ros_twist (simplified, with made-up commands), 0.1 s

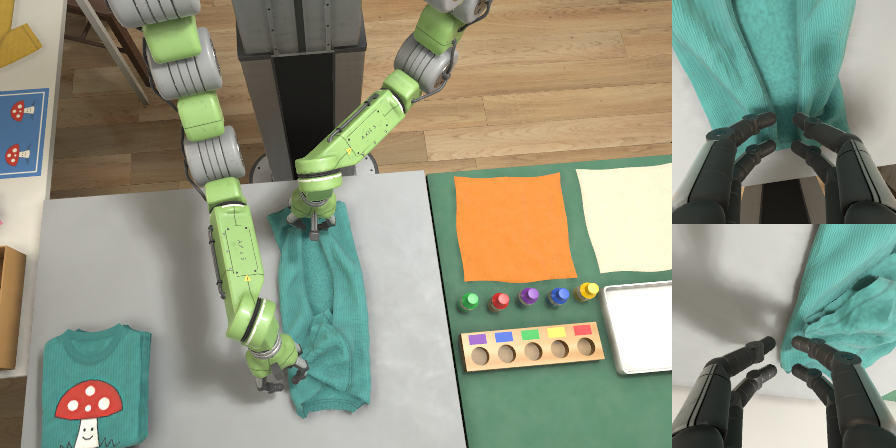R 589 -98 57, 32 12 -94, -30 95 1, 17, tips 19 -16 146, 18 16 147, -18 16 147, -18 -17 147. L 255 -18 39, 0 -10 -99, -11 -99 10, 17, tips 18 17 147, 18 -16 147, -18 -17 147, -18 16 146. Base. Camera 651 -2 1179, -32 3 -95, 10 100 0

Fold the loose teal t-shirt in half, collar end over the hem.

right_twist: {linear: {x: 0.011, y: -0.008, z: 0.086}, angular: {x: -0.13, y: 0.02, z: 0.11}}
right_gripper: {position: 0.017}
right_thumb: {thumb_x: 0.000, thumb_y: 0.000, thumb_z: 0.000}
right_index: {index_x: 0.000, index_y: 0.000, index_z: 0.000}
right_middle: {middle_x: 0.000, middle_y: 0.000, middle_z: 0.000}
right_ring: {ring_x: 0.000, ring_y: 0.000, ring_z: 0.000}
left_twist: {linear: {x: 0.065, y: 0.010, z: 0.079}, angular: {x: 0.00, y: 0.00, z: 0.00}}
left_gripper: {position: 0.017}
left_thumb: {thumb_x: 0.000, thumb_y: 0.000, thumb_z: 0.000}
left_index: {index_x: 0.000, index_y: 0.000, index_z: 0.000}
left_middle: {middle_x: 0.000, middle_y: 0.000, middle_z: 0.000}
left_ring: {ring_x: 0.000, ring_y: 0.000, ring_z: 0.000}
cmd_vel: {linear: {x: 0.000, y: 0.000}, angular: {z: 0.00}}
